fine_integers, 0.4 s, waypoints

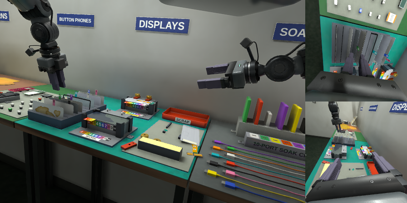R 174 -89 250, 69 68 -26, 72 -58 38, 94. L 397 428 142, 23 -14 -96, 80 -53 27, 20. Base. Camera -428 224 316, 94 -22 -25, -19 -98 10
17378,-8892,25039,-19332,-13032,-17512,9400,39693,42809,14169,25542,13734,1952,2000,0,0,0

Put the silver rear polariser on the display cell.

17303,-8894,25038,-19328,-13033,-17501,9400,40051,43162,13946,25863,13920,1584,2000,49,35,1
